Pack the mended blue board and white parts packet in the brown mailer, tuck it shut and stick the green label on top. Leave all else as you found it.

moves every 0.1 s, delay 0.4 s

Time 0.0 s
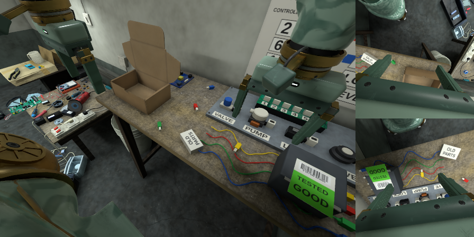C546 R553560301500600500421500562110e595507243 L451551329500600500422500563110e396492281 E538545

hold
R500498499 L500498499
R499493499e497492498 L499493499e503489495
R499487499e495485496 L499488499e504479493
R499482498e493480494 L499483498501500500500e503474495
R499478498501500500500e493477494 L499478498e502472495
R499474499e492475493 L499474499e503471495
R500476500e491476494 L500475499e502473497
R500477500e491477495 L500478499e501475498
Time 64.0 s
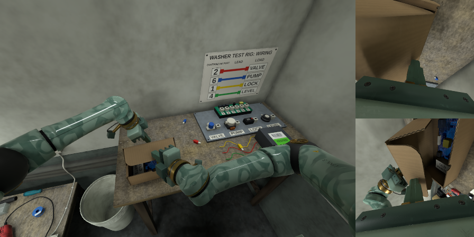C543 R486614326439540568511590458000e589586304 L476627351536593510475499597000e418568285 E487542

R498506505501500500500e498499502
R500510502506500502500e500506497 L500501499
R500512502512500504500e501513491
R501513502515501504500e500515489 L501501498
R501513502515501504500 L501502498
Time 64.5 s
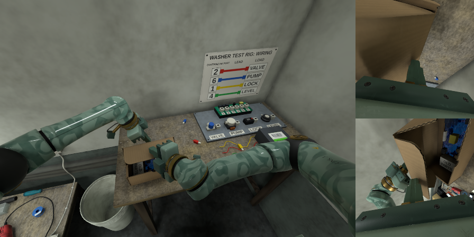C543 R484610328438539567512590458000e588584305 L476627351536593510475500597000e417568285 E487542

R500513503516501504500 L501502497501500500500
R500513503515500504500 L501502497
R500513501511500503500 L501504496501500501500
R501515498507501502500 L502505495502500501500
R502515497504501501500 L502507494
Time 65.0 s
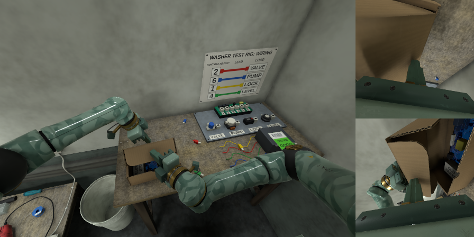C543 R484616329436518574505598480000e588590302 L477628351536593510475499597000e417568285 E487542

R502515496 L502508494501500500500
R502515496 L502508494502500501500
R502516495499500499500 L502509494e496501498
R502516495494500498500 L502509494501501500500
R502515495491500497500e501499500 L502509495501501500500
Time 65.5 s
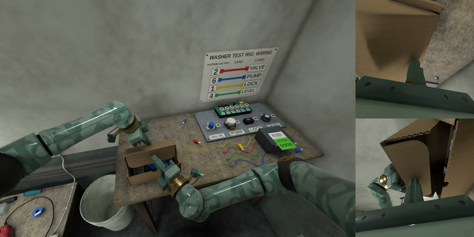C543 R484623328435503576500600496000e586596297 L477629349535593513475496597000e415569284 E487542

R501509498493501498500 L502508496
hold
R500500502 L501505497
L501504497
R501498500
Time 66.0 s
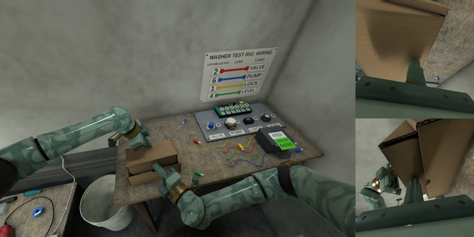C543 R485632324435512575503599488000e586598295 L478632347535592517475491596000e413570283 E487542

R506494484 L501506496500499501500
R514490471501500500524 L500508495500498501500
R529492480501501500500e525496491 L500508496501498500500
R544494498501503500500e535486494 L500509496501499501500
R550495507502504501500e540481494 L501511497501500501500
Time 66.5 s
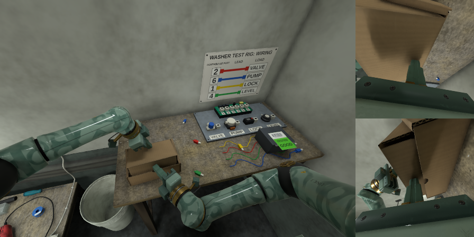C543 R485632322435513575504599486000e586598294 L478632347535592517475491596000e413570282 E487542

R552495508502504501500 L501511497501500501500
R552494508502504500500 L501511497502500501500
R551495508502504500500 L501512496
R551495509502504500500e534473488
R551495510501504500500e531471488
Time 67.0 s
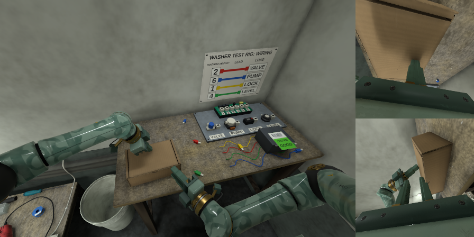C543 R506628317439511578503599488024e601594289 L478636346533592521473488595000e412571281 E487542

R551495510501504501500e529471486
R551497509502503501500
R551497510502503500500
R551498511502504500500 L501512496
R551498512502504500500
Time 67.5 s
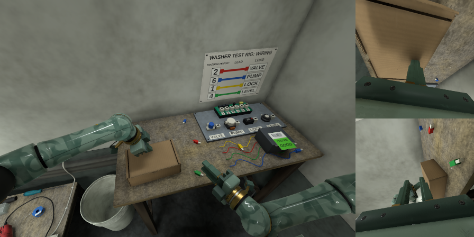C543 R534625321444510583502599490024e621580283 L478636346533591524472485595000e411572281 E487542

R551499513501504500500
R551500513501504500500
R550500512502504500500
R550500512502504500500
R550500512501504500500
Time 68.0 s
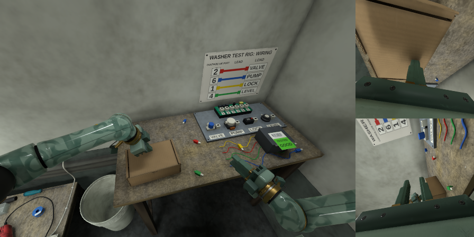C543 R563623326450507586501600493024e633565273 L478635346533591524472485595000e411572281 E487542

R550500512501504500500
R551499512502505500500
R551499512502505500500
R551500512501504500500
R550500512501504500500
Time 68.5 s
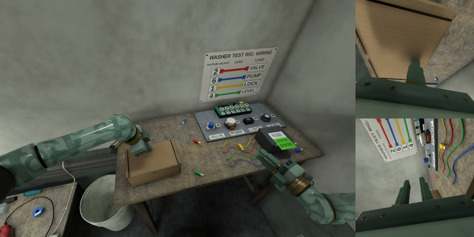C543 R591623332455504589501600495024e638556267 L478635346533591524472485595000e411572281 E487542

R550500512502504500500
R550500512502505501500
R546500511501505500500
R529499507
R509500503
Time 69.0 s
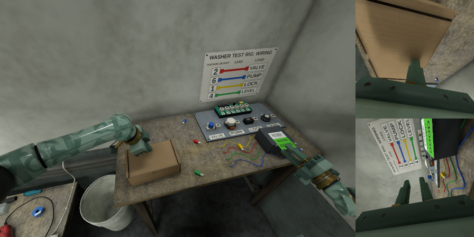C543 R619623338462502592500600498024e639554265 L478635346533592524472485595000e411572281 E487542

hold
hold
hold
hold
R500501501
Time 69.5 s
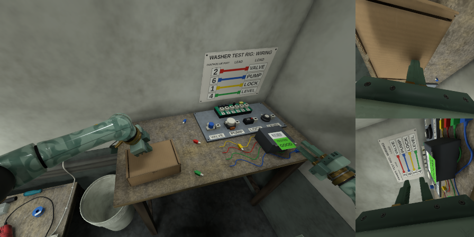C543 R635623342466500594500600500024e638557266 L478635346533592524472485595000e411572281 E487542

R500502501
hold
hold
hold
R501515501500499500500 L501493496495500499500
R501530503 L500473497491500498500
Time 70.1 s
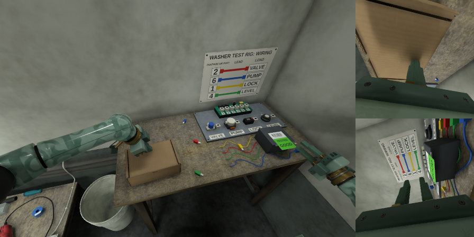C543 R635623342466500594500600500024e638557267 L478635346533592524472485595000e411572281 E487542

R499530509500499501500 L500456502491500497500
R496523515500499501500 L501457500492500497500
R493513518 L501472499495500498500
R493504517 L500490500
R496500511
hold
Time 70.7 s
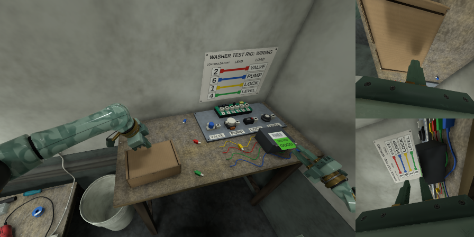C543 R635633343464500593500600500024e634568269 L478625345535593515472495596000e411566282 E487542

hold
R500500499500500499476
hold
hold
hold
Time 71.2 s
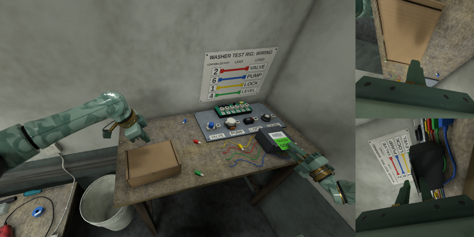C543 R633636350464500593500600500024e630573273 L478619345536593510472500596000e411563284 E487542

hold
hold
hold
hold
R500499499
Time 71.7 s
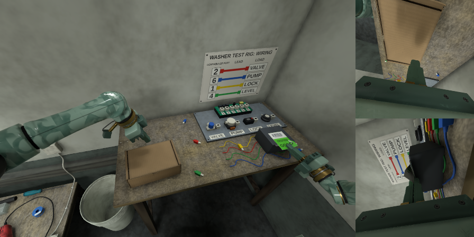C543 R633636350464500593501600500000e630573273 L478619345536593510472500596000e411563284 E487542

hold
hold
hold
R501486493
R499473488
R487471488500499500500
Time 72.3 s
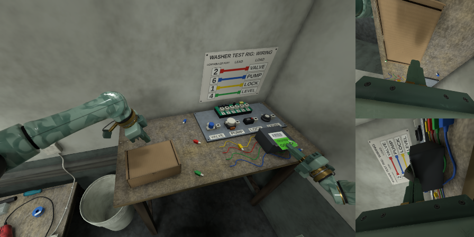C543 R633636350464500593500600500000e630573272 L478619345536593510472500596000e411563284 E487542

R470476492
R457485494499498500500
R449494493
R446499492499498500500
R446500493498498499500
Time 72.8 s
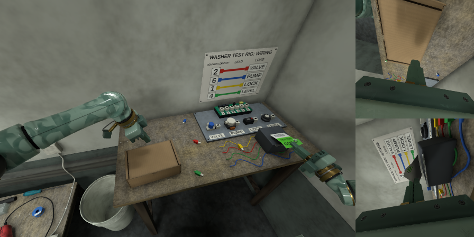C543 R631628347464501593500600500000e635562269 L478619345536593510472500596000e411563284 E487542

R446499493
R445499492499498500500
R446499492499498500500
R446499493499498500500e493511512
R446500493498498500500
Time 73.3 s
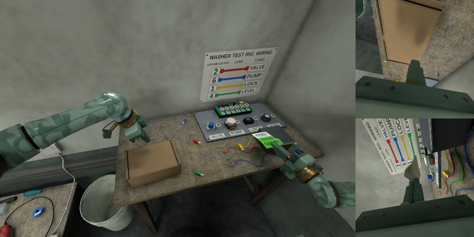C543 R604624343462503593501600497000e637557267 L478619345536593510472500596000e411563284 E487542

R447499493
R447499492499499499500
R446499492499498499500
R446500492498498500500
R447499493498499500500e477526517
